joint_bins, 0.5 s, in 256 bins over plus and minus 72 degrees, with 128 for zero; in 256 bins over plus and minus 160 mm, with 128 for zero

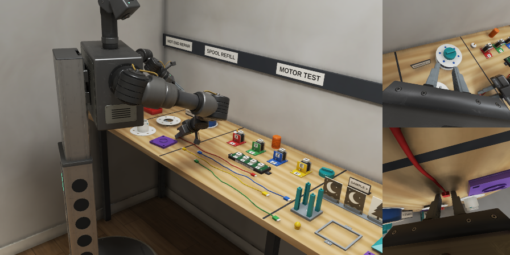R joints 72 -5 -111 72 -25 15 59, 425 204 815, -25 71 -66, -94 -34 0, 25. L joints 11 65 1 128 -66 -29 -80, 508 406 993, 74 -20 -65, -26 -97 0, 30. Torso joints 750. Base. Camera -230 -1497 1615, 36 85 -38, 93 -38 3

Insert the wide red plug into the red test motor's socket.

129 129 129 131 127 127 129 0 128 128 128 128 128 128 128 70 128 128 128 128
